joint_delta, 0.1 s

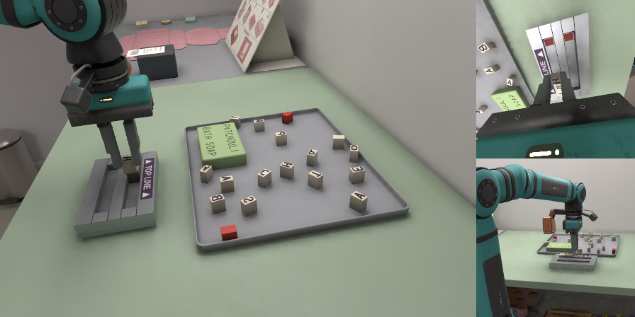R joints 1 -11 114 0 77 -105, 540 -9 73, 0 0 -100, -97 -24 0, 19. Camera 769 -464 349, -10 85 -52, 99 7 -8

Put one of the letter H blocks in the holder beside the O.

R498501509500489502481
